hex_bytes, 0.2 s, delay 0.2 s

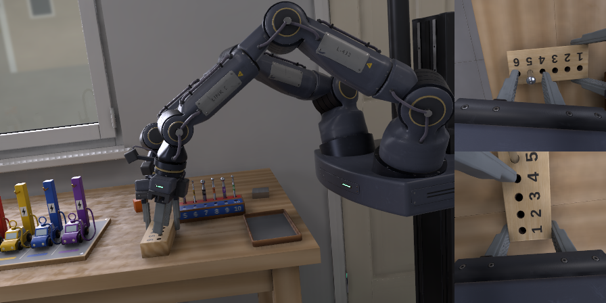R -201 361 995, 0 97 -26, -100 0 -1, 60. L -184 320 900, -28 96 5, 17 0 99, 37. Camera 381, -2 19 98, 99 11 0

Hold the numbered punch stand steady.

8048018028008008003398027F95EF800800800A9A
